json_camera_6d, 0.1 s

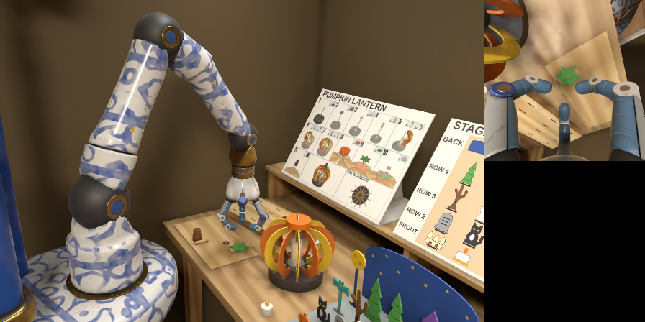R 1 177 1134, -1 95 33, -87 -17 47, 39, tips 0 -29 132, 23 13 132, -23 14 132. Base. Camera 616, 1 -95 -33
{"arm": {"position": [0.001, 0.177, 1.134], "rotation": [-0.501, 0.278, -0.819, -0.865, -0.169, 0.472], "gripper": 0.039, "thumb": [0.000, -0.029, 0.132], "index": [0.023, 0.013, 0.132], "middle": [-0.023, 0.014, 0.132]}, "base": [0.000, 0.000, 0.000]}

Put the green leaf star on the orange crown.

{"arm": {"position": [-0.006, 0.198, 1.144], "rotation": [-0.507, 0.281, -0.815, -0.862, -0.172, 0.477], "gripper": 0.042, "thumb": [0.000, -0.028, 0.132], "index": [0.025, 0.015, 0.133], "middle": [-0.025, 0.014, 0.132]}, "base": [0.000, 0.000, 0.000]}
